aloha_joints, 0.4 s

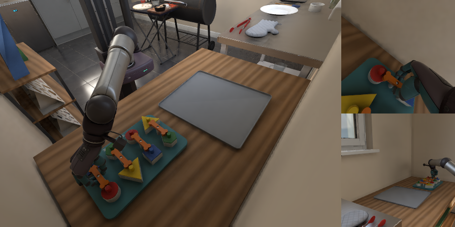R joints 15 64 -41 42 9 56 49, 658 -422 58, -1 0 -100, 16 -99 0, 16, tips 14 29 124, 23 60 125, 6 59 124, -10 43 56, -22 42 51. Torso joints 536. Base. Camera 1000 -356 564, -56 41 -72, 64 77 -7
[0.268, 1.110, -0.714, 0.725, 0.154, 0.986, 0.855, 0.17, 0.014, 0.029, 0.124, 0.023, 0.060, 0.125, 0.006, 0.059, 0.124, -0.010, 0.043, 0.056, -0.022, 0.042, 0.051, 0.536, 0.000, 0.000, 0.000]

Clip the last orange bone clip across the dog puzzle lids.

[0.286, 1.050, -0.714, 0.651, 0.145, 1.099, 0.823, 0.53, 0.015, 0.015, 0.125, 0.023, 0.080, 0.125, 0.006, 0.080, 0.125, -0.010, 0.041, 0.064, -0.021, 0.039, 0.057, 0.537, 0.000, 0.000, 0.000]
